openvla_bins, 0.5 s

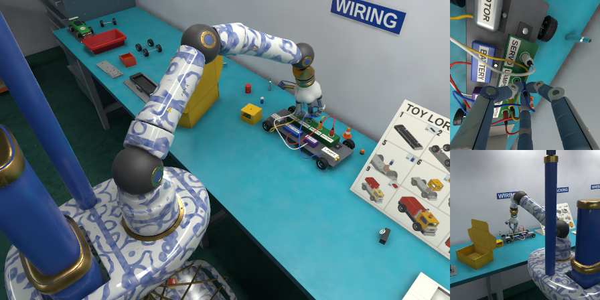R 303 -130 1141, 31 58 75, 83 -55 8, 6, tips 0 -11 146, 8 5 146, -10 7 146. Base. Camera 790, -5 -72 -69

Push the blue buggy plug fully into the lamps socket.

135 124 132 128 128 128 47 128 128 128 128 128 128 128 128 128 128 128 128
